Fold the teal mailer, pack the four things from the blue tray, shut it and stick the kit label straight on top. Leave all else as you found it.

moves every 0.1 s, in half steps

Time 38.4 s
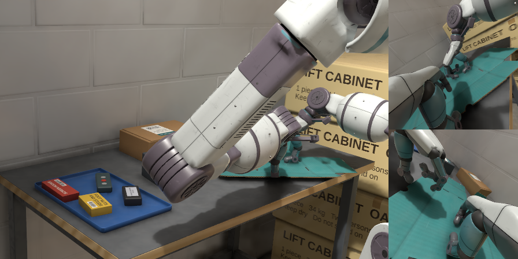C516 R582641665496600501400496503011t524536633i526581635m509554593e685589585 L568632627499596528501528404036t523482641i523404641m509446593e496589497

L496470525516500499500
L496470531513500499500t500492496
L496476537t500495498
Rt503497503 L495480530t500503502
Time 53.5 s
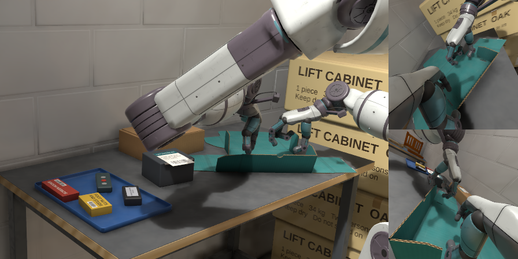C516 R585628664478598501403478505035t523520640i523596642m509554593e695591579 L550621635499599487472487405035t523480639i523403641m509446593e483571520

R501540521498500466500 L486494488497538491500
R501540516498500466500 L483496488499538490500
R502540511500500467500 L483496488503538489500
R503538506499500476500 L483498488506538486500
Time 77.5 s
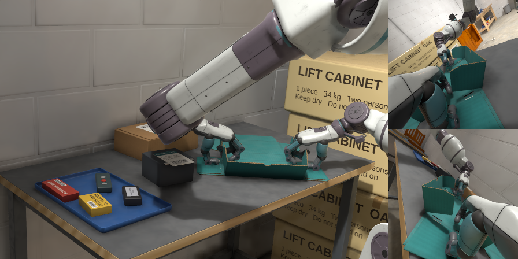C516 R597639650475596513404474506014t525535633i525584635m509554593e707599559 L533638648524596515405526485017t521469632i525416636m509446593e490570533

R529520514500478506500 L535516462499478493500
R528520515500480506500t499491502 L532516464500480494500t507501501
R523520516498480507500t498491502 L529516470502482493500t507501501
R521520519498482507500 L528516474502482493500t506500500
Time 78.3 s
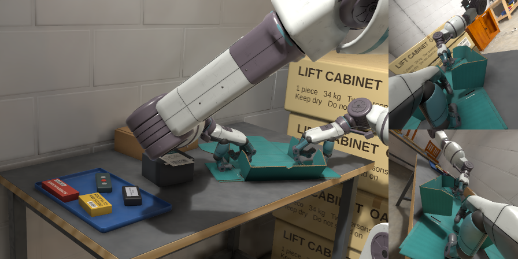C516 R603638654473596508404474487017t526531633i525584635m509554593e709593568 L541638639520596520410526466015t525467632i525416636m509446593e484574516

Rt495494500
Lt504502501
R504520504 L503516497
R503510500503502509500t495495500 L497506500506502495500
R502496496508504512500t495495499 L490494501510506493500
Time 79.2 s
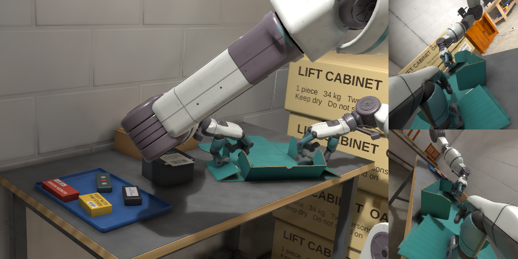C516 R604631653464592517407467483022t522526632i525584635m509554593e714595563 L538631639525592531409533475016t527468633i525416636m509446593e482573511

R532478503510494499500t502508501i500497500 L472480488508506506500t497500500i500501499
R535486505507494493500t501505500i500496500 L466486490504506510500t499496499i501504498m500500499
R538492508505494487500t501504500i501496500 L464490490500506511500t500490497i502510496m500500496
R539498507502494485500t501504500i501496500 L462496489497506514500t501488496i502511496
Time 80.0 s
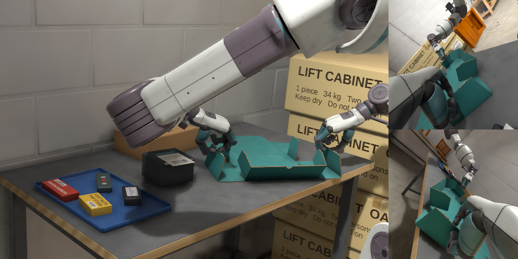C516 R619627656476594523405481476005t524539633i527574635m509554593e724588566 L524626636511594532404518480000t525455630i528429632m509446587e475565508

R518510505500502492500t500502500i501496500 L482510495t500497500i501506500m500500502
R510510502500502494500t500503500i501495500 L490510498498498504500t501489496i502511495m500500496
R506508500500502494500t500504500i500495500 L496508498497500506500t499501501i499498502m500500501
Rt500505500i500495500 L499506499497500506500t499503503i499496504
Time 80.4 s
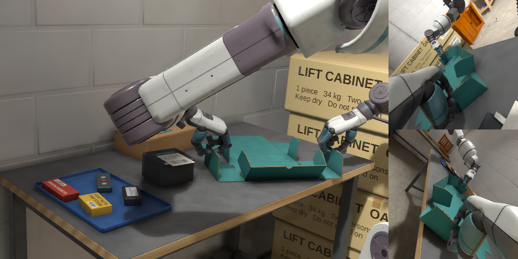C516 R622628657481595524404486477000t524543634i528569635m509554593e725587566 L521627635507595531403514478000t525454630i528433632m509446589e474564508

R503502500500500497500t500505500i500496500 Lt500497501i500502501m500500502
Rt500504500 Lt501486495i502513494m500500497
Rt500500499i500499499 Lt500499500i499500500m500500501
Rt501506496i502493496m500500498 Lt500499501i500500501
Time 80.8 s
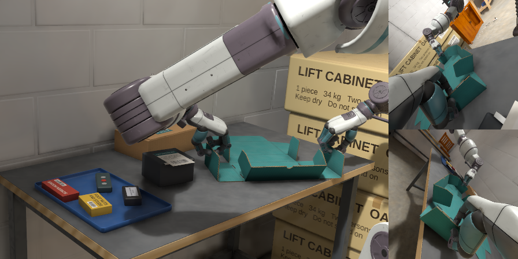C516 R622628657482595525403487477000t524546634i528566636m509554593e725587566 L520627635505595530403512478000t525453632i528433633m509446590e474564508

Rt502513492i503486491m500499496 Lt501492497i501506497m500499500
Rt503519489i504483488 Lt502485492i503514492m500500496
Ri503484489m500500496 Lt502483490i503516490
Rt503519490i504483489m500500496 Lt502482490i503516490m500500496
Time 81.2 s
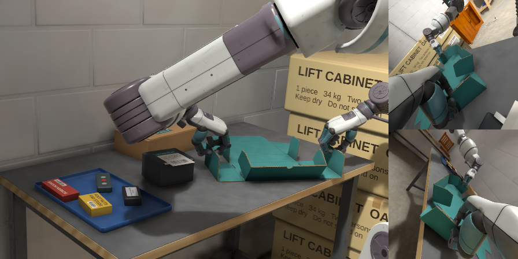C516 R622628657482595525403487478000t524546633i528565635m509553588e725587566 L520627635505595530403512478000t525452632i528433634m509446589e473564508

R500502497m500500496 L502502496m500500496
R499502496500500500500m500500496 L503504494m500500496
Rm500500496 L502504496m500500496
R500502497
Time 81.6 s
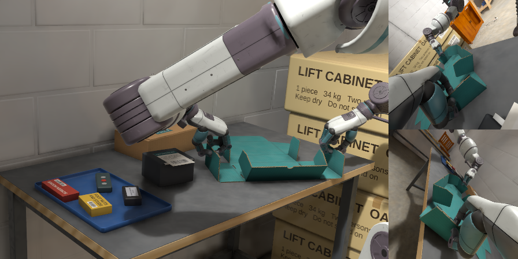C516 R622628657482595525403488478000t524546633i528565635m509554583e725587566 L521627634505595530403512478000t525452632i529434634m509446584e473564508

Rt503519489m500500497 Lm500500496
hold
R497500500500500497500m500501498 L503500500500500503500
R496494498502502490500 L508494500498496510500m500499498
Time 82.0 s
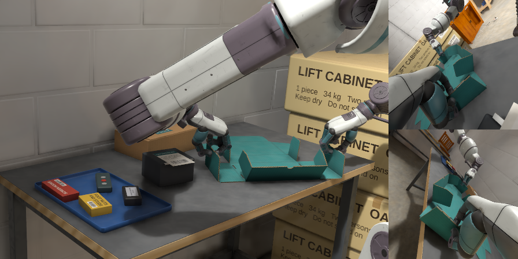C516 R622628657483595525403488478000t524546633i528565635m509554580e725587566 L521627634505595530403512477000t525452632i529434634m509446580e473563507

R492488497503504483500 L514488500497494517500
R492482497504506480500m500501499 L516482499494494520500
R486480494504506477500 L520480501494494522500e491476525
R473474492505506470500 L531474504491494528500
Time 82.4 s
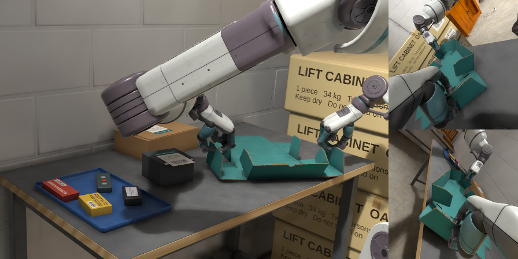C516 R621625656497596527402502482000t524547633i528565635m509555579e724585570 L523624634490596526404498472000t525452632i529434634m509445579e471560510

R461466490507508466500 L541466508492492532500
R452464490505508468500 L548464513490492531500
R448470488504508472500 L552470512492492527500
R444474487505508476500 L556474513493492525500
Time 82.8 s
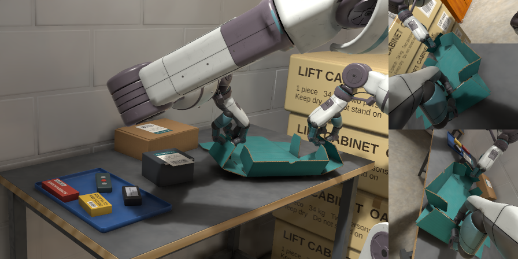C516 R614618654520593531404525488000t523546633i528565635m509555579e715583579 L530618636468593519409475468000t524452632i529433635m509445579e473557521

R444480487504506480500 L555480512495494518500
R457486489 L542486510497498511500
R472494493500502497500 L528492507
R487500495 L515498502
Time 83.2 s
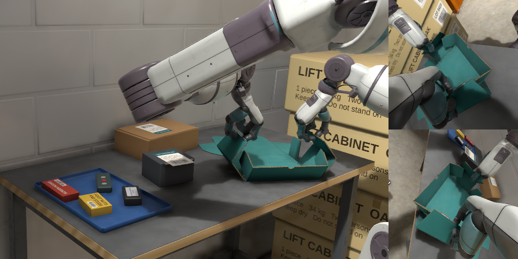C516 R606615653530590532407534492000t522546633i528565636m509555579e706583585 L538614638458589516413465466000t523452632i529433635m509445579e478558529

R503504500500498506500t503512494i502489493 L501504499502500493500t503489494i501511494
R527512505497496514500t501502499i501498499 L475514493502502485500t500498499i500502499
R545522510495494524500t500499500i499500500 L455522487505506476500t500501500i501500500
R551526510493492528500i497501500 L447526487507508472500i500499500
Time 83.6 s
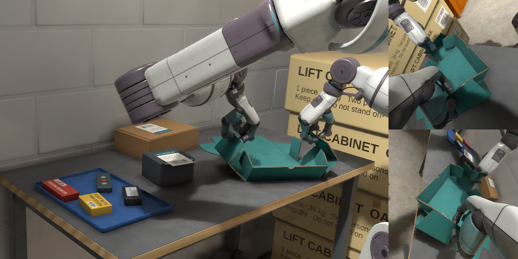C516 R610617654523592531404527489000t523545633i529566636m509555579e711584582 L534616637466592518409473468000t523453633i528433636m509445579e475558524

R548526510495492530500i499500500 L454526489509508472500t500499500i500500499
R539522510495494527500 L462524492508506473500t500500499i500500499
R528520507496496520500t500497500i500503500 L475520493505506479500t500503500i500497500
R513510505500498511500t501492500i499510499m500499504 L487510498503504489500t500508501i499491500m500501504
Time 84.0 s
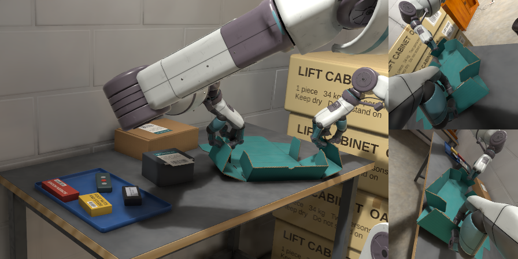C516 R617621655506596529402511484000t522545633i528566637m509555579e722584574 L528620635482596524405490471000t523454632i529432635m509445579e472559514

Rt501491500i498513499m500499508 Lt501509501i498490500m500501508
Rt501495500i499508499m500498509 Lt501505500i498494500m500501510
Rt501500500m500500508 Lt501501500m500500508
R497490506497498500500t501499500i500502500m500500506 L501486499t500501500i499499500m500500506
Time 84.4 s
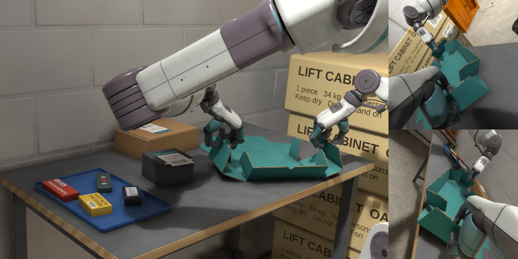C516 R617622655502596529402507484008t524537633i526578635m509553588e722584573 L527621635485596525404493472006t524461633i526423635m509446589e472559513

R487458521494498500500t500498500i499503500e475492532 L503450497497500503500t500504500i499495500
R472438543489498500500t500498500m500500502 L509424495496498507500t500508502i499492500m500500502
R455454566482496501500i500502500 L519428485487498515500t500509500i499491500
R446484583474496502500i500501500m500500501 L536456483482498519500t500506500
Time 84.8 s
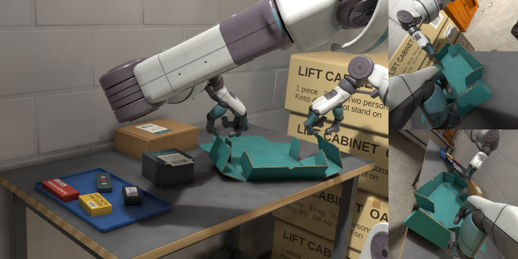C516 R612613663502598522402506481011t524536633i526581635m509554592e713581583 L529609633480596521405487471017t524468634i525415635m509446592e470554516

R442502593472496502500 L561486498485500519500m500500501
R443512589474496502500 L580514513488500514500
R444534572479496501500 L588530524e546524567
R454540548486498500500 L574528524
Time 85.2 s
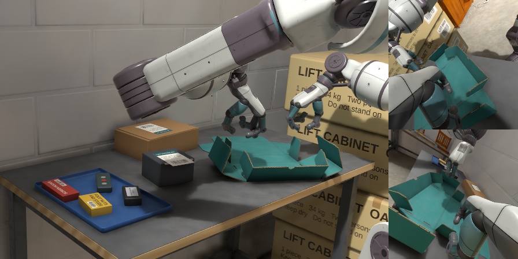C516 R600616680500600503403500477012t524535633i526581635m509554593e691574600 L543610634471595513407475473021t524471633i525412635m509446593e476556528

R474526522 L541514514
R494508505 L513504502
R501500499503500500500
L500500497500500500500
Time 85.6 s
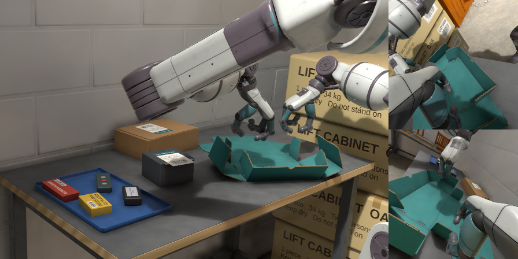C516 R597619682500600500403500477012t524535633i526581635m509554593e685573602 L548612636471595513407475473021t524471633i525412635m509446593e479558532

R500502500
hold
hold
hold
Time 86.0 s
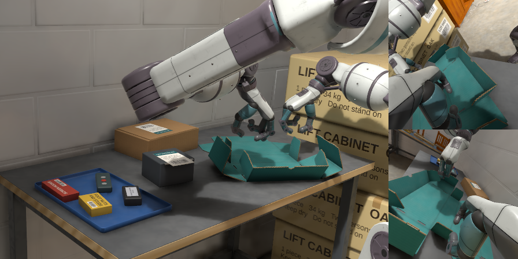C516 R597619683500600500403500477012t524535633i526581635m509554593e685573602 L548612636470595513407475473021t524471633i525412635m509446593e479558532

R500498500 L500498500
hold
hold
L499500501
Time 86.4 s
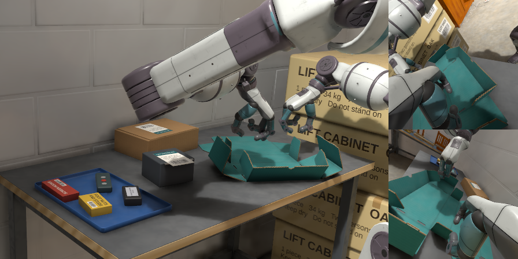C516 R597619683500600500403500477012t524535633i526581635m509554593e685573602 L548612636470595513407475473021t524471633i525412635m509446593e479558532

hold
hold
Lt510495503i499493503m499500504
Lt540475502i500465509m498493529
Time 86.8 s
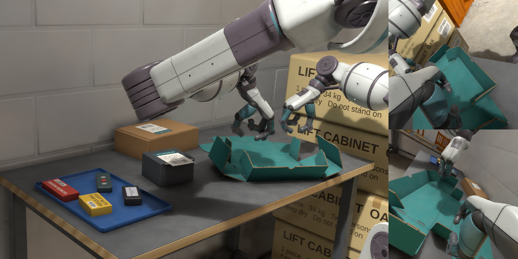C516 R597619683500600500403500477012t524535633i526581635m509554593e685573602 L548612636470595513407475473020t529469635i524408637m508446596e479558532

Lt558451489i505434501m496447560
Lt552432471i507425483m499382540
Lt519427457i510446476m502375502
Lt492445464i509476483m498415473
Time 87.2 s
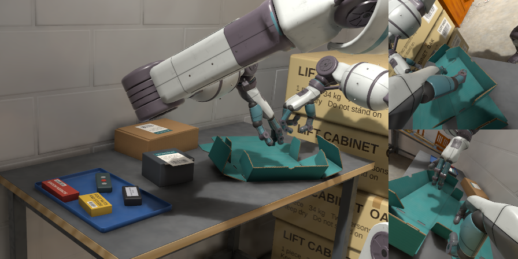C516 R597619683500600500403500477012t524535633i526581635m509554593e685573602 L548612636470595513407475473044t591392604i532327624m508327640e479558532

Lt485469477m499477485
Lt489489494i503506505
Lt498498499i499530516m500521513
Lt504505505i497556514m500548515
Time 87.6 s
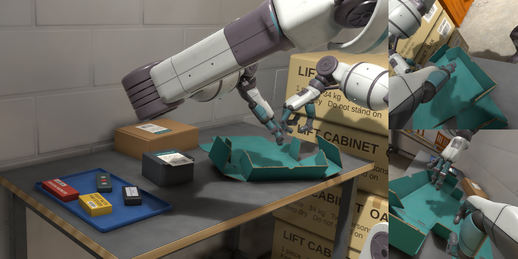C516 R597619683500600500403500477012t524535633i526581635m509554593e685573602 L548612636470595513407475473017t577373591i536344634m506328640e479558532

Lt501505506i497560502m501563507
Lt504506506i498540495m500557494
Lt504505504i499517495m500532490
Li500508496
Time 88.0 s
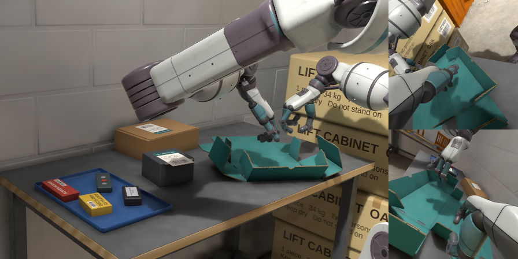C516 R597619683500600500403500477012t524535633i526581635m509554593e685573602 L548612636470595513407475473000t581380598i533396632m507394638e479558532

hold
Rt500501500i500499500 L503502500i500503498
R500508500 L515532508
R500520503 L532570517
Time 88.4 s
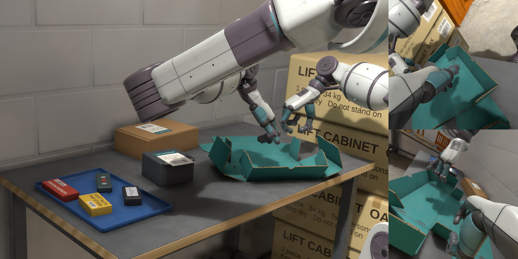C516 R597619683500600500403500477011t524536633i526580635m509554593e685573602 L550616637471595513407475473000t583382599i533400630m507395638e480559532

R498532504i500499499 L543598520
R498532504i500499500 L540600523
R499532501t500503500i500496500 L528586515
R500538500t500501499i500498499 L514568506
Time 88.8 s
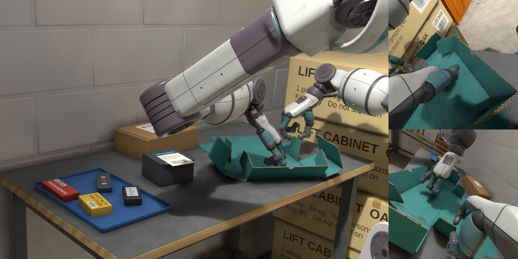C516 R597627683500600500403500477008t524537633i526578635m509554593e683574601 L556635641470595512407474473000t583382599i533400630m507395638e489567536

R499532499t501507497i501493497m500500497 L504550502
R497518500t500501500i500498500m500501500 L501544499
Rt500502501i500497501 L499534499
Rt500501502 Lm500496503
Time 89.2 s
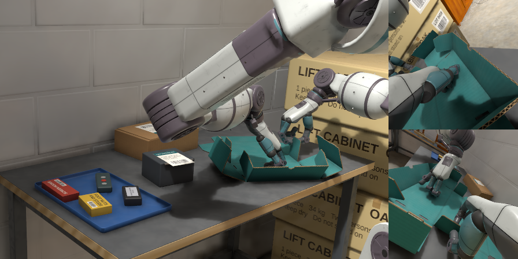C516 R597630683500600500403500477004t524540633i527575635m509555592e682574601 L558639641473595515406478472000t583382599i533401629m506399634e491570535

Rt500501500i500498500 L494528497m501495504
Rt501508496i502492496m500500497 Lm501493504
Rt500502500i500498500m500500501 Li500498501m501492505
Rt499503501i500497501
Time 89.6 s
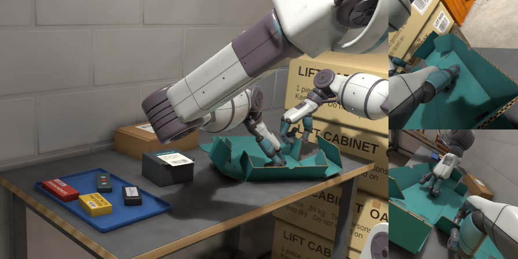C516 R597630683500600500403500477000t525545632i528570634m509555592e682575601 L558639642475596515406480472000t583382599i533401629m506399634e491570534

R498498504t499501502i499499503 Lm501491506
Rt499503501i500496501 Li501498502m501490507
Rt500504500i500495500 Lm501489507
Rt500505500 Li501498502m501488507
R499496501t501506497i501494497m500500498 Li500498501m501488507
R499494499501500501500t502512493i503488492m500499496 Lm501487507
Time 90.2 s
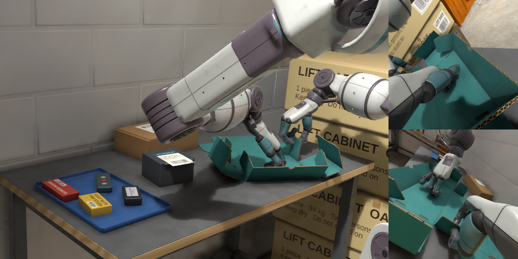C516 R597630682500600500403500477000t524548634i527567636m509555593e682575600 L557639642475596515406480472000t583382599i533400630m507398635e490570534

R500488492504500502500t503518488i504482487 Li500498501m501486507
R503482483507500502500t503517489m500500496 Lm501485508
R509480472510500502500t502518490i501481487m500500496
R511476465513500502500m500500496 Li500498500m501484508
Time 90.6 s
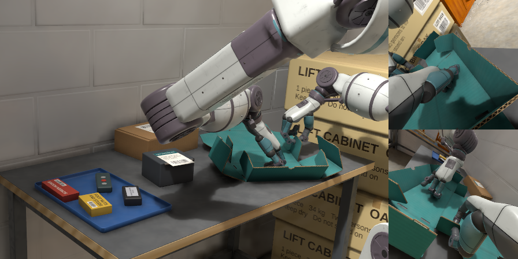C516 R597627679499600505403500477000t524549632i528567636m509554588e688578597 L557639642475596516406480472000t583382599i533399631m507398636e490570534

R513480458514500503500m500500496 Lm501484507
R513484452514498503500m500500496 Lm500483507
R513494447514498503500 Li500501499
R510502444514498503500m500500496 Li500502499
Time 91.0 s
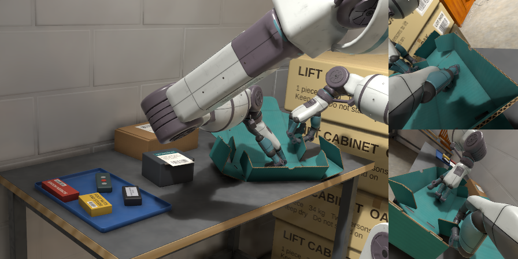C516 R599624670496599516403500477000t524549633i527567637m509554583e699583588 L558638641475596516406480473000t583382599i533398630m508397637e490570533

R513512444514500503500 Lm499483507
R512522448514500503500 L496528498i500501500
R506528456510508502500t504517490i505480486m500501498 L492496497m499483507
R497530465504518502500 L487456495
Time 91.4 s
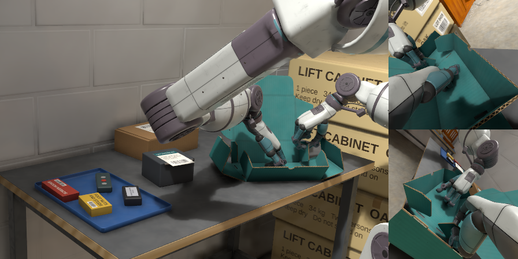C516 R601627660494596526402500479000t524549633i527567636m509555580e708588578 L557637641474595515406479473000t583382599i533399630m507392640e490570533

R494524479503524500500 L487436495
R492518488501524499500 L487432495m500502499
R490516493499522499500 L488444490m500512495
R489518491499522499500 L486450488m500514494
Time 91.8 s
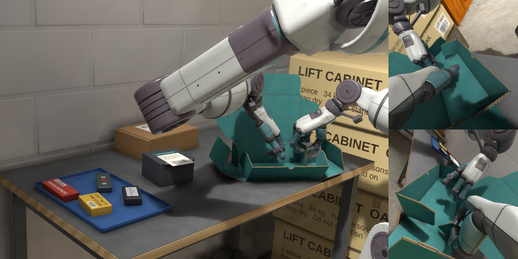C516 R600628657499596528400500496000t524549632i527567636m509555579e708592572 L554625639471595513407475473000t583382599i533399630m507385642e486565534

R487516495500526500500 L472442479
R486516497499530499500 L455436463
R489516497499526499500 L440442447
R490516498499518499500 L429460435e440458433
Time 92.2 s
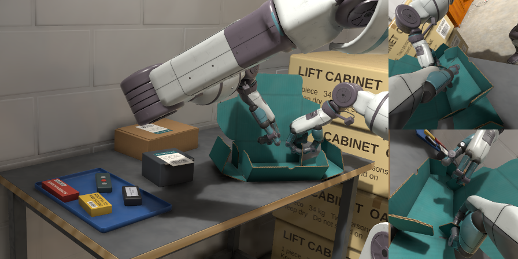C516 R598629656503596528401500513000t524549632i527567636m509555579e705595568 L548613634470595514407475473000t583382599i533399630m507394637e477558528

L422476431e439458420
L422486431e445458417
L446496451
L477500481
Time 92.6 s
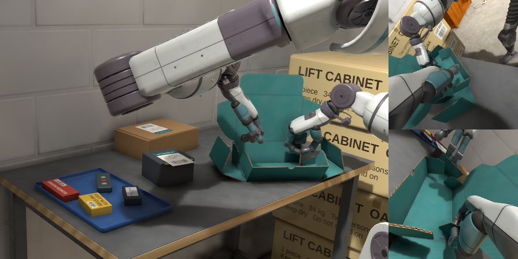C516 R597629656505596528402500518000t524549632i527567636m509555579e704596567 L532608619470595514407475473000t583382599i533400630m507395637e466550512

hold
hold
hold
L499502499
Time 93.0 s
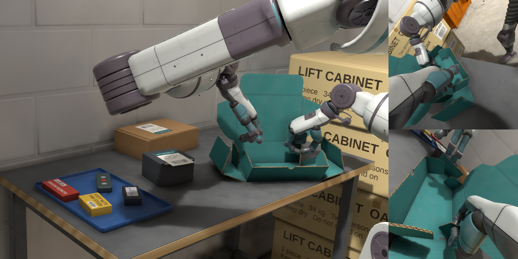C516 R597629656505596528402500518000t524549632i527567636m509555579e704596567 L532608618470595513407475473000t583382599i533399630m507395637e466550512

L499510499
R500516497 L500528500500504500500
L501540501
R500518497 L499538501500504500500
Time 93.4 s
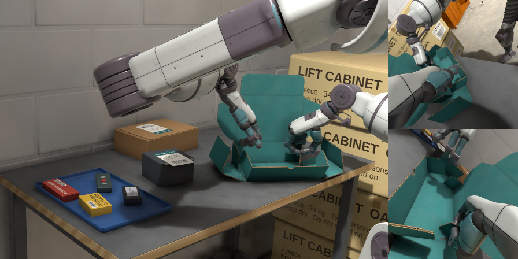C516 R597630656505596528402500518000t525549632i527567636m509555579e704596566 L532612618471595513407475474000t583382599i533399630m507395637e467552512

R501516499 L498528504
Rt502517491 L497520511
L496514520
L496510525
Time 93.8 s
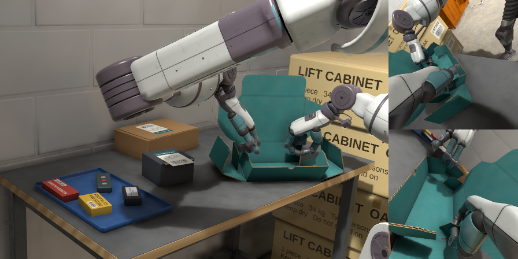C516 R597630655505596528402500518000t525549632i527567636m509555579e704597566 L531616620471595514407475475000t583382599i533399630m507395637e468553513

L496510525
L496512523
L495514521
L495514521
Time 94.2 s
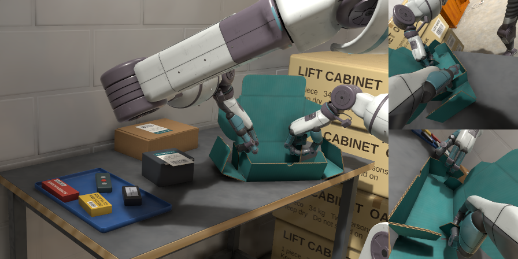C516 R597630655505596528402500518000t525549632i527567636m509555579e704596566 L530618625471595514406475475000t583382599i533400629m507395637e470555516

L496516523
L496516523i500499501
L496518520
L495518518
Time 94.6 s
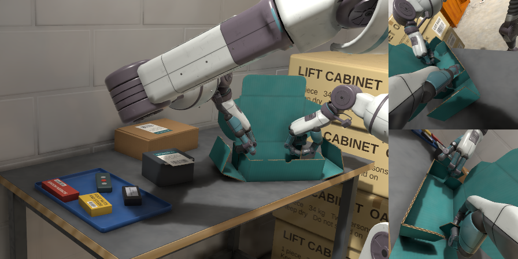C516 R597630655505596528402500518000t525549632i527567636m509555579e704597566 L530620629471595514406475475000t583382599i533400630m507395637e472556519

Rt501510495i503487492 L498518515
R500510503t500502499i500497499 L498516510
R500504503t500499500i500501500e494504497 L504514504
R500496503 L510512502
